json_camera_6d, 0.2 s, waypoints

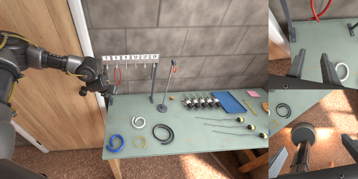R 430 -88 239, 0 75 66, 95 20 -23, 110. L -134 16 726, 16 21 96, 96 18 -20, 31. Base. Head 18 41. Camera 1593, 0 -75 -66
{"right": {"position": [0.430, -0.088, 0.239], "rotation": [0.302, -0.629, 0.716, 0.953, 0.200, -0.227], "gripper": 0.110}, "left": {"position": [-0.134, 0.016, 0.726], "rotation": [0.210, -0.962, 0.175, 0.965, 0.175, -0.196], "gripper": 0.031}, "base": [0.000, 0.000, 0.000], "head": [0.308, 0.721]}

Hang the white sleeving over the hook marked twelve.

{"right": {"position": [0.431, -0.088, 0.240], "rotation": [0.303, -0.629, 0.716, 0.953, 0.200, -0.227], "gripper": 0.110}, "left": {"position": [-0.100, 0.056, 0.739], "rotation": [0.339, -0.921, 0.191, 0.915, 0.275, -0.295], "gripper": 0.033}, "base": [0.000, 0.000, 0.000], "head": [0.307, 0.721]}
